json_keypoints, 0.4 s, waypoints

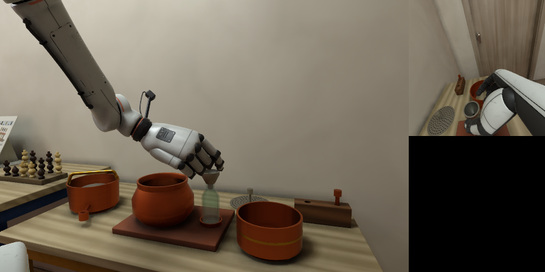R 614 160 207, 71 18 -68, 27 -96 2, 48, tips 22 19 177, 21 114 178, 9 62 105, -14 57 93, -31 55 85. Camera 204 -403 371, 58 80 -12, 81 -59 -2
{"arm": {"points": [529.2, 138.6, 288.4, 605.1, 193.2, 205.9, 623.5, 127.8, 207.6], "thumb": [21.5, 18.6, 176.9], "index": [21.4, 114.0, 177.7], "middle": [9.1, 61.8, 105.5], "ring": [-13.9, 57.4, 93.5], "little": [-30.5, 55.2, 84.5]}}

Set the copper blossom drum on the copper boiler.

{"arm": {"points": [528.0, 138.4, 291.7, 603.6, 194.5, 209.1, 622.8, 125.2, 210.9], "thumb": [21.5, 14.7, 176.9], "index": [22.4, 119.0, 178.7], "middle": [8.1, 61.9, 110.6], "ring": [-13.9, 56.4, 95.5], "little": [-30.1, 55.3, 84.2]}}
